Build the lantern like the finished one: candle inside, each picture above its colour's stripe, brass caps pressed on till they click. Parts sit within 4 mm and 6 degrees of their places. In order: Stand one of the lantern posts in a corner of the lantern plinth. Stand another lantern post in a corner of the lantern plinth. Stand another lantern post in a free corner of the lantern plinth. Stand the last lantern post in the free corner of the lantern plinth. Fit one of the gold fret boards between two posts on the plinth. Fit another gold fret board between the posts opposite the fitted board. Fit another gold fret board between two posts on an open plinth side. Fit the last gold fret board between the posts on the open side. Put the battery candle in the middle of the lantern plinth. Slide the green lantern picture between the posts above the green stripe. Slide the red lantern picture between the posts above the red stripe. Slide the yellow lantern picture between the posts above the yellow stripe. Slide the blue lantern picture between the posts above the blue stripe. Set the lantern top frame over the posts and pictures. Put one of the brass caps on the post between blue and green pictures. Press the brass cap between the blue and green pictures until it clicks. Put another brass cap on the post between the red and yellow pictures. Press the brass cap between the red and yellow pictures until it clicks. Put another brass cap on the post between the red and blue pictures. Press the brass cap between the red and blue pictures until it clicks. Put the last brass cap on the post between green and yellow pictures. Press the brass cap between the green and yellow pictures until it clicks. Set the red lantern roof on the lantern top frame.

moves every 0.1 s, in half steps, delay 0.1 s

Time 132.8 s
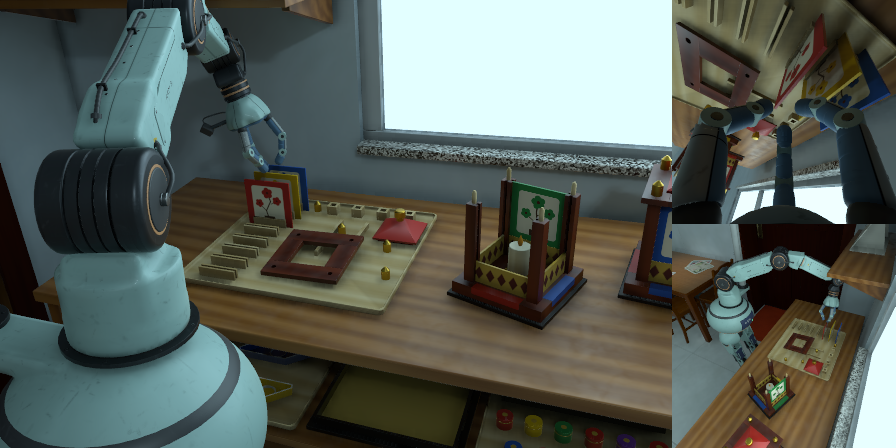C527 R458626576532594486538501592027t500478647i519511647m481511646e436538502

hold
hold
hold
hold
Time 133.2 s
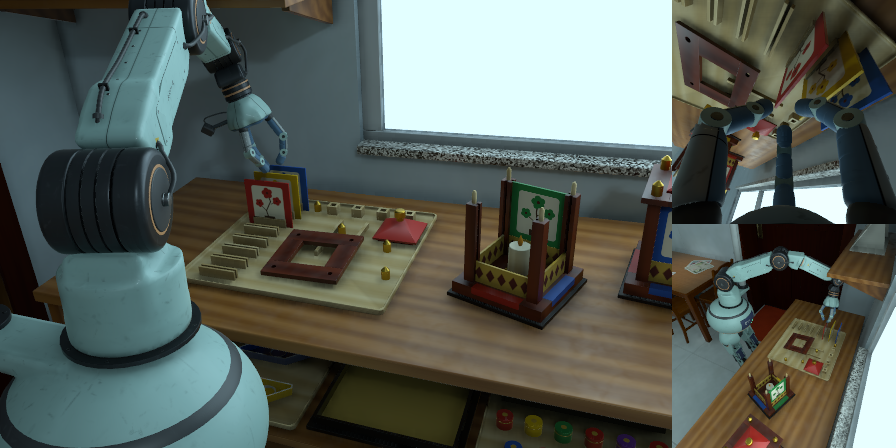C527 R458626576532594486538501592027t500478647i519511647m481511646e436538502

R500510500
R498524500
R498542502502500500500
R500552502
R500550500
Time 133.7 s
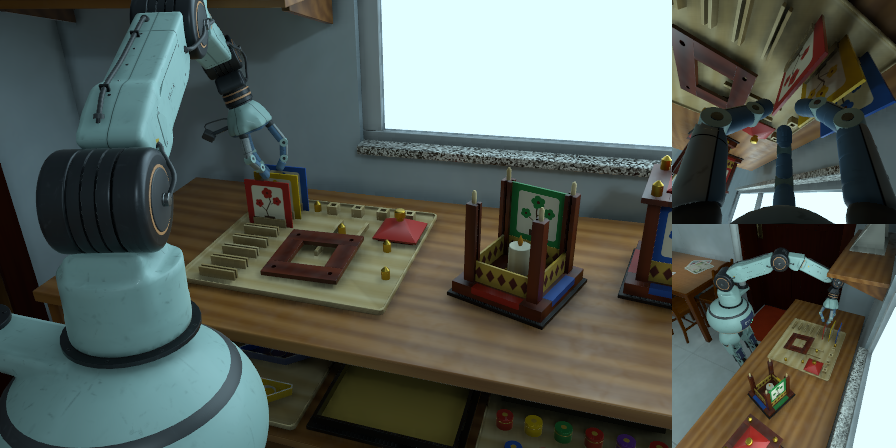C527 R458633576532594487538500592027t500478647i519511647m481511646e436542503

R500536500
R500520500
R500506500
hold
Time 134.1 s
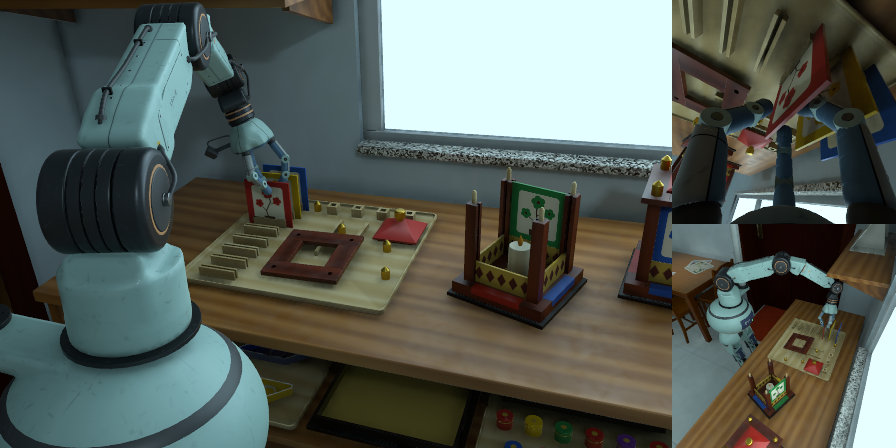C527 R458639576532594487538500593027t500478647i519511647m481511646e436545504

hold
Rt500505500i496497500m504497500
hold
Rt500505500i496497500
Rt500505500i495497500m504498500
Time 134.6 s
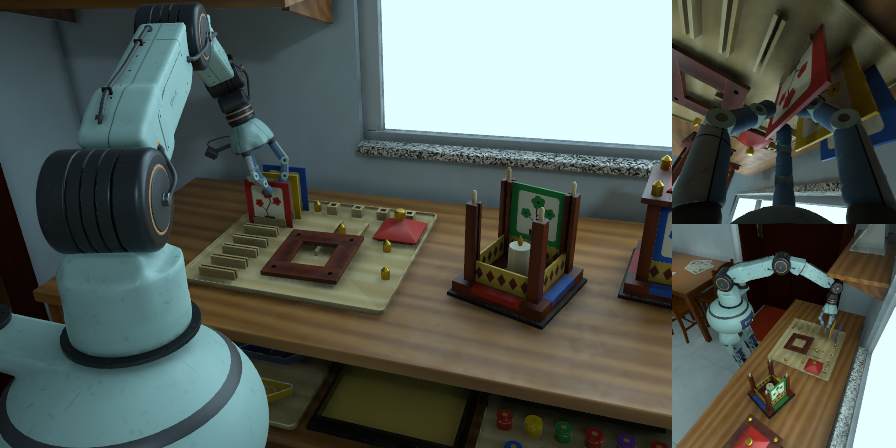C527 R458639576532594487538500593020t500482647i516509647m484509646e436545504

Rt500505500i495498500m504498500
Rt500505500i495498500m504498500
Rt500505500i495497500m504498500
Rt500505500i495497500m504497500
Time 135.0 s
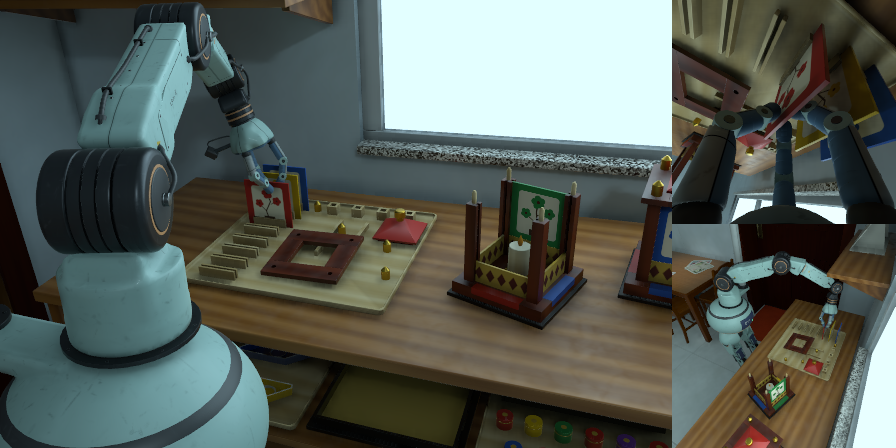C527 R458639576532594487538500592009t500488647i511507647m488507647e436545504

Rt500500499i499499500m504497500
Ri500499499m505497500
Rt500500499m506496499
Rt500504499i496497498m503498498
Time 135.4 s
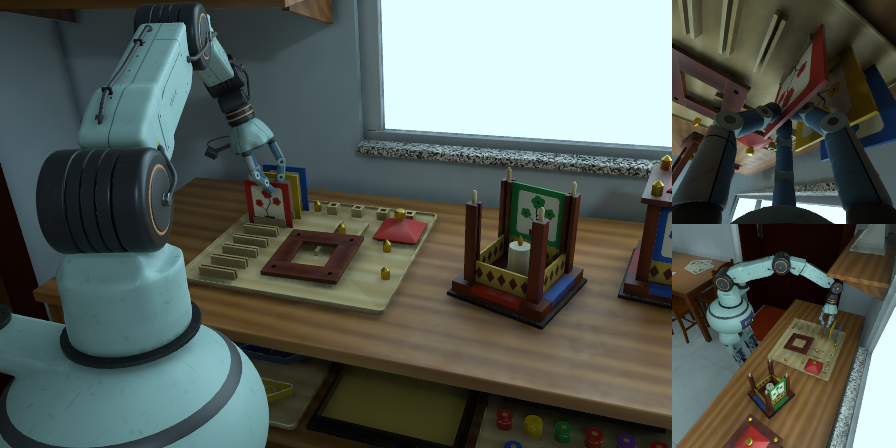C527 R458639576532594487538500593006t500487647i509506647m492505648e436545504

Rt500509496i489494494m507495494
Rt500514493i484491491m512492491
R500496500t500514492i485490489m514490489
R500476500i487490491m514490490
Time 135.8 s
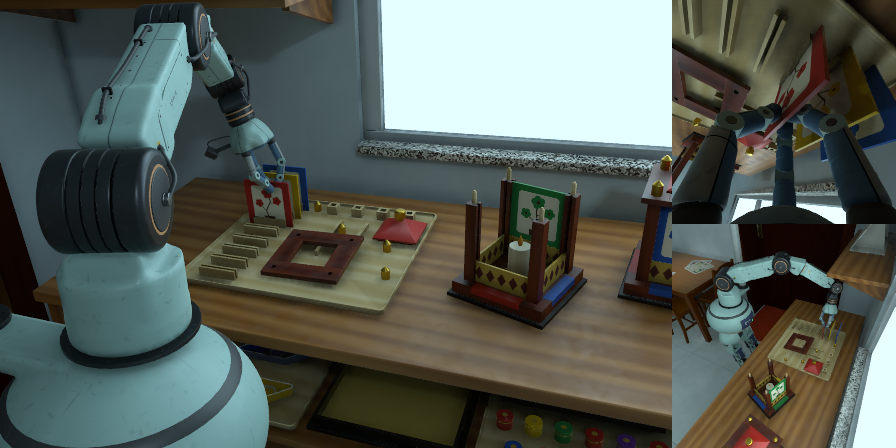C527 R458639576532594487538500593001t500489646i506505646m494505646e436545504

R504454497500502500500
R520438483
R541434465498504500500m513490491
R563438446498506500500
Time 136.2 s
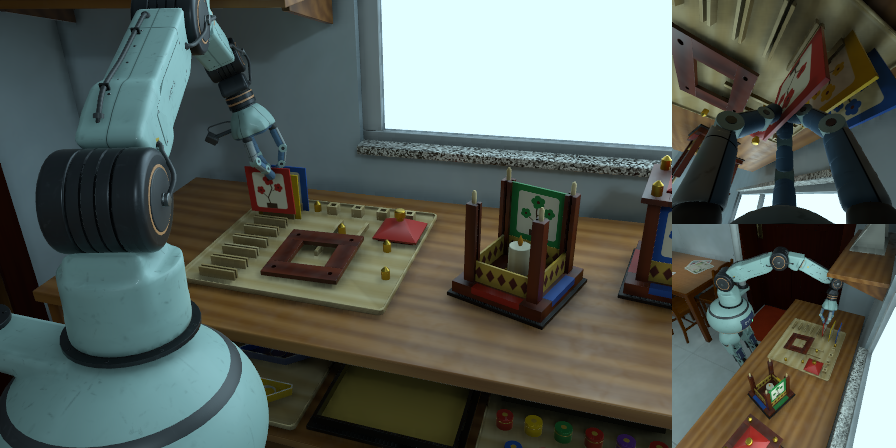C527 R461629573532594487539500592001t500490646i506504646m494504646e437538502

R579448431498508498500
R584454427495508479500
R584456427496510462500i488489491m512489491
R584456425516508473500
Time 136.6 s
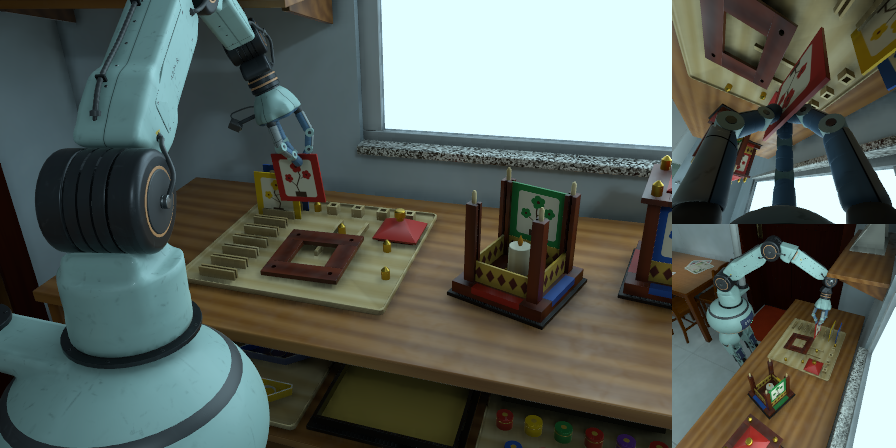C527 R481617557543589483545495589001t500490646i506504646m494504646e444520491

R587454422532506497500
R593452419512508523500
R590454426481508537500
R589456432476508528500
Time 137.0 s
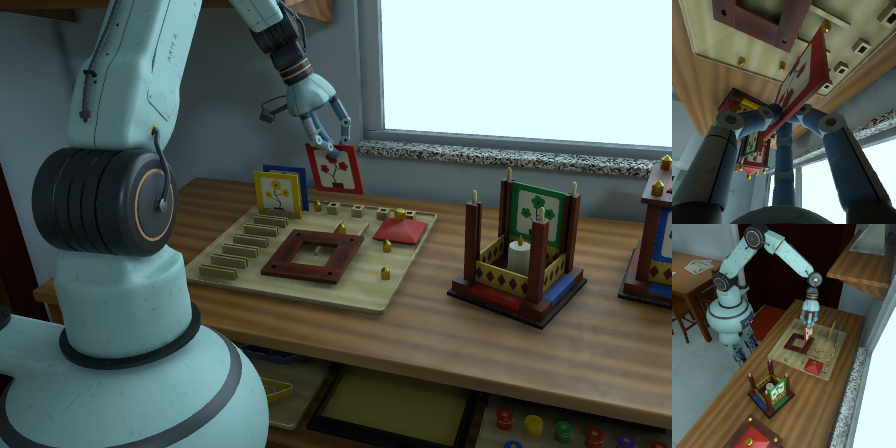C527 R500607540532594487551495586001t500489646i506504646m494504646e454506476

R585458432485508508500
R584456427494508501500
R584454425498508500500i489488491m511489491
R588454424498508500500
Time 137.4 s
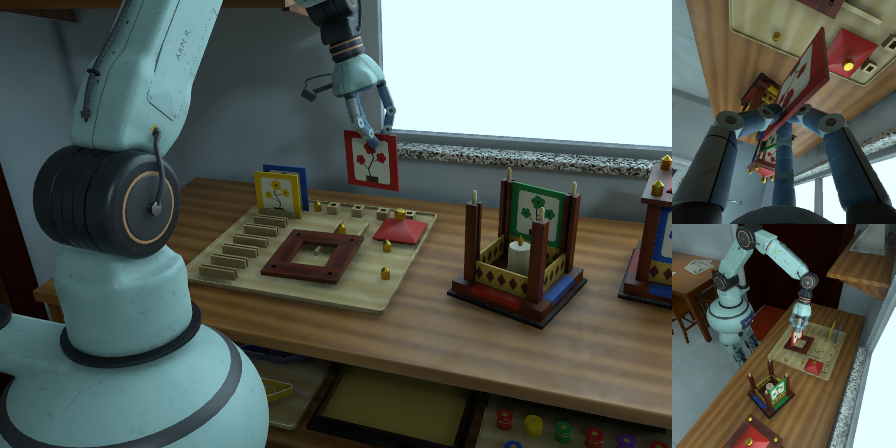C527 R516598527527594480555503583001t500489646i506504646m494504646e460503471

R586456428498508498500
R586456426498510498500
R586454426498510500500
R586456426498508500500
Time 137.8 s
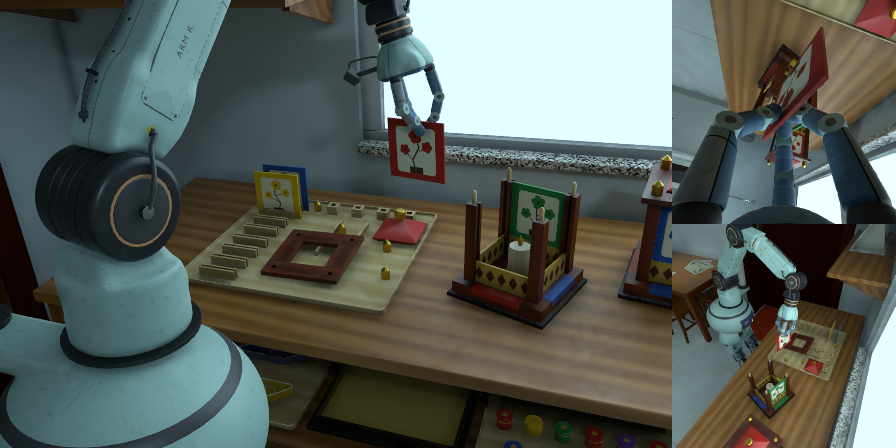C527 R537587509525594477561503579001t500489646i506504645m494503646e468499460

R586458426498508500500
R588464426498508498500
R586474426498508498500
R577502434498508500500i490488492m510489492
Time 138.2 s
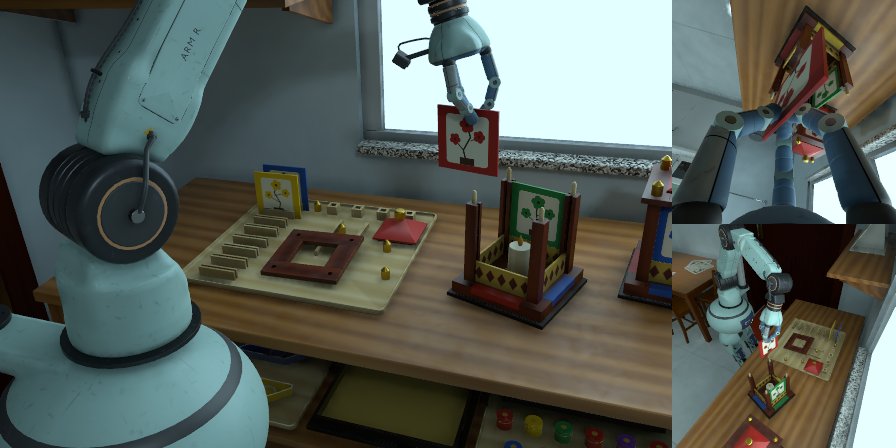C527 R554580495523594475565504576001t500489646i506503645m494503646e474499456

R563528448498506500500
R538540470498504498500
R514538488
R502524498
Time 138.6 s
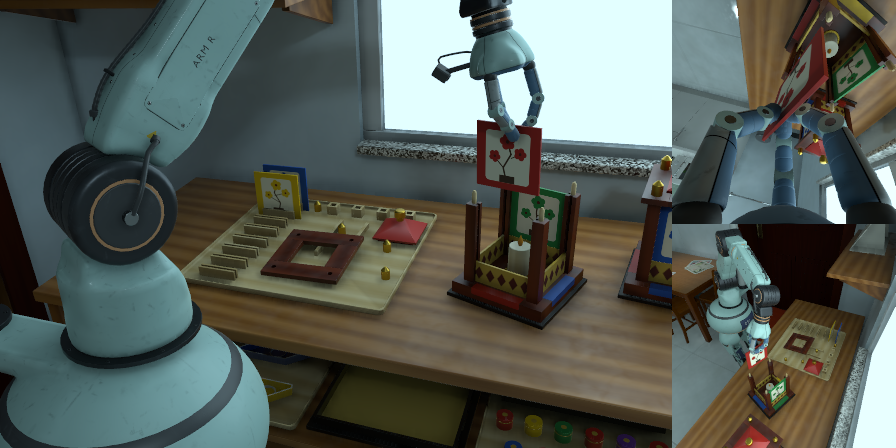C527 R565586485522594473568505573001t500489646i506503646m494503646e482503453

hold
hold
hold
R502502502502500502500
R505506503505498503500
